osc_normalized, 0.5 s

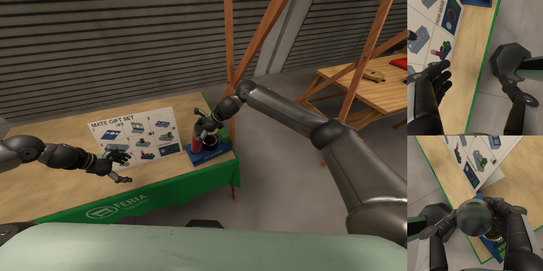R 559 44 225, 8 55 -83, 99 -10 3, 51, tips 0 -36 145, 23 23 146, 0 33 147, -23 30 146. L 375 362 179, 22 -38 -90, -86 -50 0, 92, tips 0 56 145, 23 -54 147, 0 -54 147, -23 -54 147. Base. Head 2 52. Camera 130 4 759, 61 2 -79, 3 -100 0

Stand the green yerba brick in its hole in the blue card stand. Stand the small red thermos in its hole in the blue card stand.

[-0.004, -0.025, -0.073, 0.026, -0.008, -0.002, 0.42, 0.000, 0.000, 0.000, 0.000, 0.000, 0.000, 0.000, 0.000, 0.000, 0.000, 0.000, 0.000, 0.001, 0.006, -0.003, 0.000, 0.000, 0.000, -0.46, 0.000, 0.000, 0.000, 0.000, 0.000, 0.000, 0.000, 0.000, 0.000, 0.000, 0.000, 0.000, 0.000, 0.000, 0.000, 0.000, 0.000]
